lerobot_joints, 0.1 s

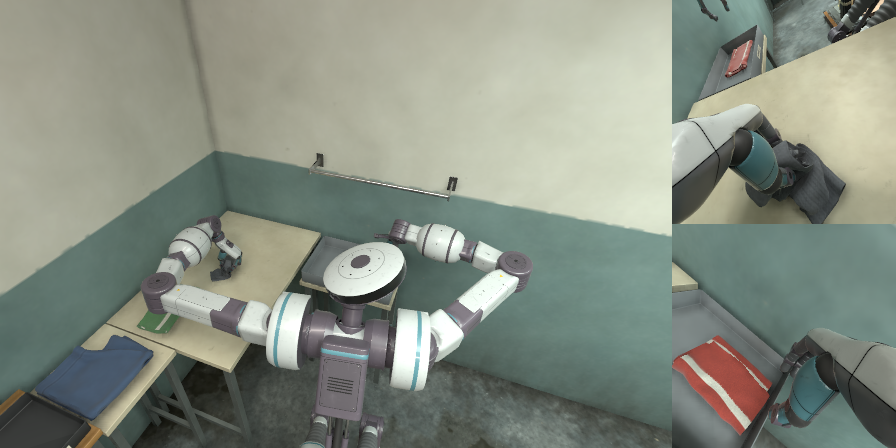R joints 137 47 -97 119 62 -77 75, 735 -111 929, -1 0 -100, 100 1 -1, 61, tips 22 17 154, 30 98 155, 6 99 155. L joints 136 86 -105 86 113 -82 -81, 592 667 831, -5 26 -97, -19 95 26, 10, tips 21 -35 154, 29 -66 155, 6 -66 155. Torso joints 293. Base. Camera -632 -88 2093, 79 14 -59, 18 -98 1
{"right_j1.pos": 136.9, "right_j2.pos": 47.1, "right_j3.pos": -96.7, "right_j4.pos": 118.6, "right_j5.pos": 62.2, "right_j6.pos": -76.8, "right_j7.pos": 75.4, "right_grip.pos": 51, "right_thumb_x.pos": 21.7, "right_thumb_y.pos": 17.2, "right_thumb_z.pos": 153.6, "right_index_x.pos": 29.9, "right_index_y.pos": 98.3, "right_index_z.pos": 154.7, "right_middle_x.pos": 5.6, "right_middle_y.pos": 98.7, "right_middle_z.pos": 154.5, "left_j1.pos": 136.5, "left_j2.pos": 86.5, "left_j3.pos": -104.5, "left_j4.pos": 86.4, "left_j5.pos": 112.6, "left_j6.pos": -82.4, "left_j7.pos": -81.3, "left_grip.pos": 9, "left_thumb_x.pos": 21.5, "left_thumb_y.pos": -35.3, "left_thumb_z.pos": 153.9, "left_index_x.pos": 29.3, "left_index_y.pos": -66.2, "left_index_z.pos": 155.2, "left_middle_x.pos": 6.2, "left_middle_y.pos": -65.6, "left_middle_z.pos": 155.2, "t1.pos": 292.6, "forward.pos": 0.0, "left.pos": 0.0, "turn_left.pos": 0.0}

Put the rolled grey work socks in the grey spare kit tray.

{"right_j1.pos": 136.9, "right_j2.pos": 47.1, "right_j3.pos": -96.7, "right_j4.pos": 118.6, "right_j5.pos": 62.2, "right_j6.pos": -76.9, "right_j7.pos": 75.5, "right_grip.pos": 51, "right_thumb_x.pos": 21.6, "right_thumb_y.pos": 17.3, "right_thumb_z.pos": 153.6, "right_index_x.pos": 30.0, "right_index_y.pos": 98.8, "right_index_z.pos": 154.7, "right_middle_x.pos": 5.6, "right_middle_y.pos": 98.5, "right_middle_z.pos": 154.5, "left_j1.pos": 136.8, "left_j2.pos": 86.6, "left_j3.pos": -103.9, "left_j4.pos": 86.0, "left_j5.pos": 112.5, "left_j6.pos": -83.4, "left_j7.pos": -81.4, "left_grip.pos": 0, "left_thumb_x.pos": 22.5, "left_thumb_y.pos": -52.4, "left_thumb_z.pos": 149.9, "left_index_x.pos": 28.9, "left_index_y.pos": -57.4, "left_index_z.pos": 152.1, "left_middle_x.pos": 6.0, "left_middle_y.pos": -59.7, "left_middle_z.pos": 152.2, "t1.pos": 292.6, "forward.pos": 0.0, "left.pos": 0.0, "turn_left.pos": 0.0}
